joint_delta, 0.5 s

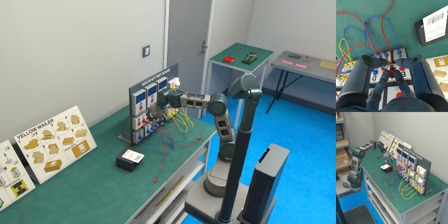R joints 76 -102 14 85 36 56 -35, 566 -76 249, 43 -15 -89, 82 48 31, 28, tips 0 -28 157, 28 0 158, 0 19 159, -18 0 159. Torso joints 585. Base. Camera -319 1044 1214, 49 -69 -53, -80 -60 4

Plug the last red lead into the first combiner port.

R541530572545302363513485t500500500i500500500m500483492r517500492 B500500500
